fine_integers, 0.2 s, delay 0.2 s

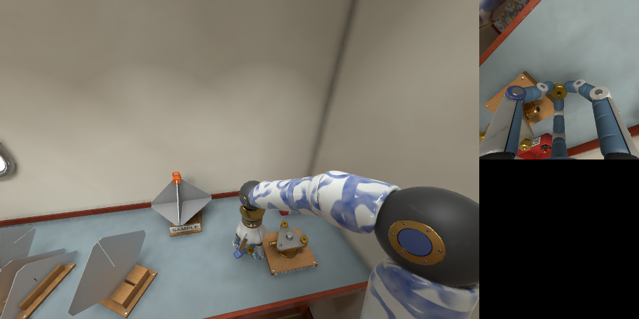R 382 186 85, 0 0 -100, 73 68 0, 19, tips 0 -18 145, 15 9 146, -15 8 146. Base. Camera 28 166 668, 83 13 -54, 16 -99 0
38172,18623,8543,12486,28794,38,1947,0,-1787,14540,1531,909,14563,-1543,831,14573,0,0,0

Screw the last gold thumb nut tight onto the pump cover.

38738,16925,12911,-444,31344,-49,446,0,-396,13825,-359,-176,13424,225,-309,13547,1,0,0
